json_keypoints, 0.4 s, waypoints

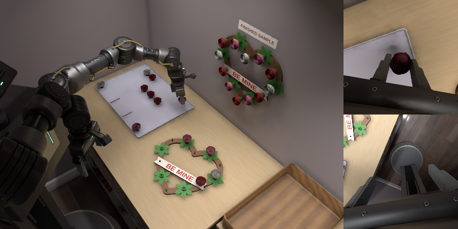R 316 22 418, 0 0 -100, 0 -100 0, 110. L 482 699 77, 17 5 -98, 29 -96 0, 39. Base. Camera 700 -454 1190, -16 67 -72, 98 22 -2
{"right": {"points": [316.2, 22.3, 538.5, 316.2, 87.1, 418.4, 316.1, -42.9, 418.5]}, "left": {"points": [462.6, 692.5, 195.6, 491.1, 670.5, 77.4, 473.8, 726.8, 77.5]}, "base": [0.0, 0.0, 0.000]}

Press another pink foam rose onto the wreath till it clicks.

{"right": {"points": [316.2, 21.2, 538.3, 316.3, 86.2, 418.4, 316.2, -43.8, 418.3]}, "left": {"points": [482.1, 605.6, 223.5, 508.0, 583.0, 105.2, 495.5, 637.7, 105.3]}}
